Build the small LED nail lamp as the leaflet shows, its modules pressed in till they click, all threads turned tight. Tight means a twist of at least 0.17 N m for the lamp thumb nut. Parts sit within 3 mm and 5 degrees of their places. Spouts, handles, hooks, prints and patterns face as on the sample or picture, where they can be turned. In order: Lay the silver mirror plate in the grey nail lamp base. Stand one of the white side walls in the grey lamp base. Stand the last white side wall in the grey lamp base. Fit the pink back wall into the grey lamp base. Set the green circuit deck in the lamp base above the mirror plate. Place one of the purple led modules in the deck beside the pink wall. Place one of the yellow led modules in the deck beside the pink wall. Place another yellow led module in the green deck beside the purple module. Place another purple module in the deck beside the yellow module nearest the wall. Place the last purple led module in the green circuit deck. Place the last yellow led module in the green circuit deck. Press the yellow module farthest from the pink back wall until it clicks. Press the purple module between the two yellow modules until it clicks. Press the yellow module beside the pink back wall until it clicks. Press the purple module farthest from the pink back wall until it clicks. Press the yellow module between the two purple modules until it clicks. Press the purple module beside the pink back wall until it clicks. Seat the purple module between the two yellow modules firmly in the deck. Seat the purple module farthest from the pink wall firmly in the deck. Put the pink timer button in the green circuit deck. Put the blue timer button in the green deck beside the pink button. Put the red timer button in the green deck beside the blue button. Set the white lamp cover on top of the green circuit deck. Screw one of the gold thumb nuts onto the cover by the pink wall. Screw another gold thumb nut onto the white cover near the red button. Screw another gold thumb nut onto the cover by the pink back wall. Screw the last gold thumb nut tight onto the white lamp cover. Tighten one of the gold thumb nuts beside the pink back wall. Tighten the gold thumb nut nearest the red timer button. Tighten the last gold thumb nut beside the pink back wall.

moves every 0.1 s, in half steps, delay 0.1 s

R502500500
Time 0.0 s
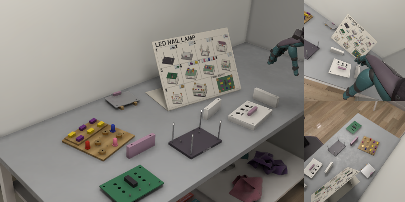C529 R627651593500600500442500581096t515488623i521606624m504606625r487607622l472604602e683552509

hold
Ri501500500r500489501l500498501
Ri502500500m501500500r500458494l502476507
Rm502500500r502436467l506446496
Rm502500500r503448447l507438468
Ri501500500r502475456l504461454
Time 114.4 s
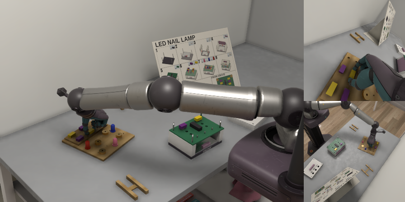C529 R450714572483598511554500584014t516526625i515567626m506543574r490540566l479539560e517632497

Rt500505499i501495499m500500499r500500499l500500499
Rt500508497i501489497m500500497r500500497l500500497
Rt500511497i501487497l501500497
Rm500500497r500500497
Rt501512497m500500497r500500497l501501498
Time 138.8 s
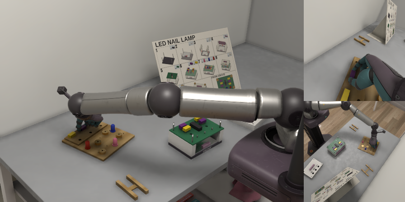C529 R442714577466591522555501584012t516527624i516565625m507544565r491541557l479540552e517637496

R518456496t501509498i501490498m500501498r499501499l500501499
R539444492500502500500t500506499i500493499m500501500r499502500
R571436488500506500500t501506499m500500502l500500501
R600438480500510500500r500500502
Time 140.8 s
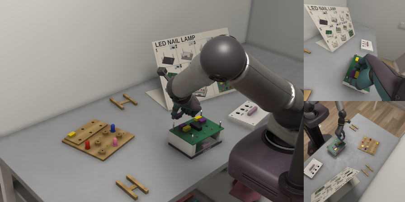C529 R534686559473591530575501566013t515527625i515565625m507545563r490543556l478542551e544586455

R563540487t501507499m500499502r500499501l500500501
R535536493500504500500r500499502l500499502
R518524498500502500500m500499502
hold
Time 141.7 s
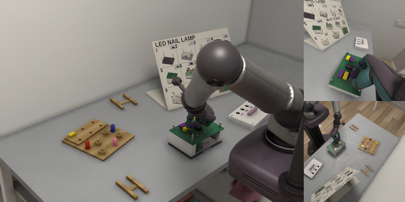C529 R544693556474591531577500564013t515527625i515566626m507544565r490542558l478541553e542589455

R502532500
R502528500
R502522500
R502518500
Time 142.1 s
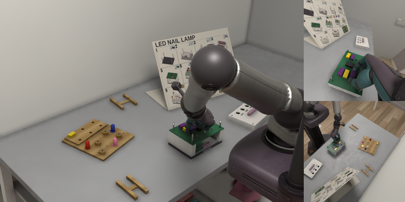C529 R544698556474591531577500564013t515527625i515566626m507544565r490542558l478541553e539592456

hold
hold
hold
R502500502
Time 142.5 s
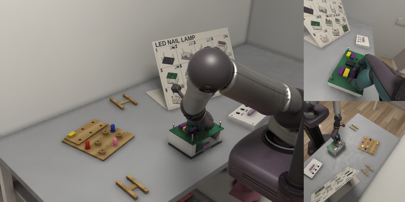C529 R544700556474591531577500564013t515527625i515566626m507544565r490542558l478541553e538594456

hold
hold
Rt500503499i500496499
Rt499500500i500499500
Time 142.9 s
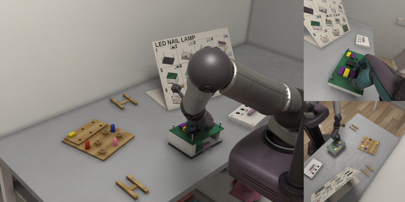C529 R544700556474591531577500564013t516527625i515566626m507544565r490542558l478541553e538594456

Rt500498500i500502500
Rt500496500i500504500
R502500500t500494500i500507500m500500502r500500502l500500502
Rt500496500i500505500m500499505r500499504l501498503
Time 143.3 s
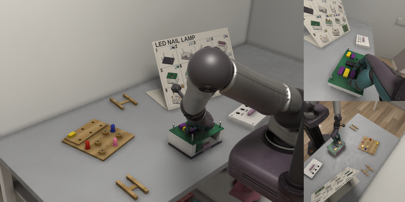C529 R544700556474591531577500564017t515524625i515568626m507544565r490542558l478541553e538594456

Rt500499499i500502499m499500506r500499504l501498503
Rm499500506r500499504l501499503
Rr500498503
Rt500501500r500499503l500500502
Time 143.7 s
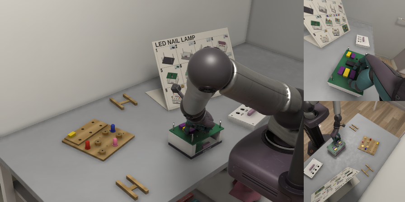C529 R544700556474591531577500564021t515522624i515572625m506544571r490541563l479539556e538594456

Rm500500502l500500502
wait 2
R502478500t500498500i500501500
R497460495
R478454482502498502500
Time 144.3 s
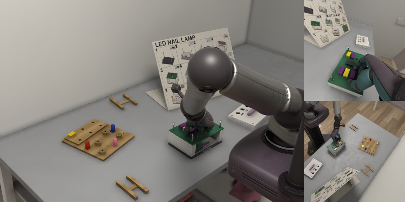C529 R544699556474591531577500564020t515522624i515572625m506543574r490540566l479539559e538593456

R455462468505494503500
R421478461505490505500
R394492458507486507500
R374504464507486507500
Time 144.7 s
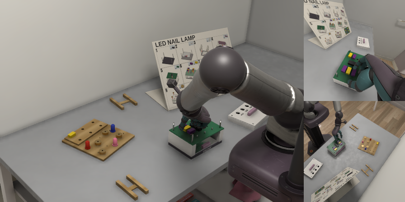C529 R540693553473591532576500565023t515521624i515573625m506543574r490540566l479539559e544591449

R364512472507484507500e490546471
R360516483506486507500
R358518494506486507500
R360520502506486507500
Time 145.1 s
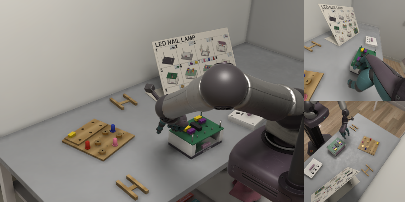C529 R516694548467588533570499571023t515520624i515573625m506543574r490540566l479539559e543598443

R358522506506486507500
R360522512504488507500
R359522518504488507500
R360520524504490507500
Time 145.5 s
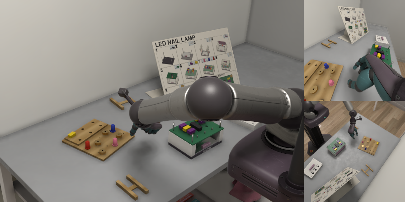C529 R493697549461586533565500576023t515520624i515573625m506543574r490540566l479539559e536607446

R361522528503490505500
R361522530503490505500
R364522534503490505500
R365524538504490507500
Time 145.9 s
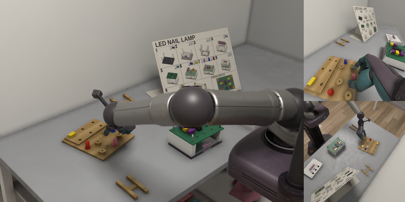C529 R470701553457584533561500579023t515520624i515573625m506543574r490540566l479539559e528617454

R369524539504490507500
R381526538503490505500
R399524535503492504500
R424524528503494504500
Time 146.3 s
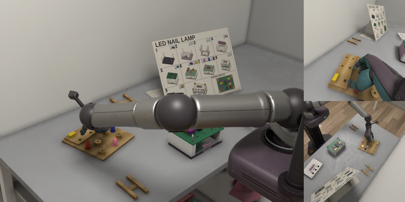C529 R448705559453582532557500582023t515520624i515573625m506543574r490540566l479539559e521629467

R447522519
R471514510
hold
R498500502
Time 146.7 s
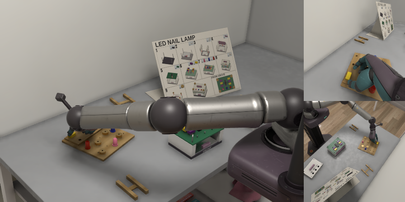C529 R437709563452581532555500584023t515520624i515573625m506543574r490540566l479539559e518637476

hold
hold
hold
R493506506
R484514511
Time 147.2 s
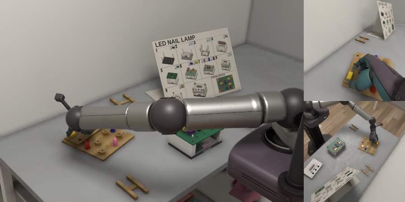C529 R436710563451581532554500584023t515520624i515573625m506543574r490540566l479539559e518637477

R484522513
R491524508
R498518502
hold
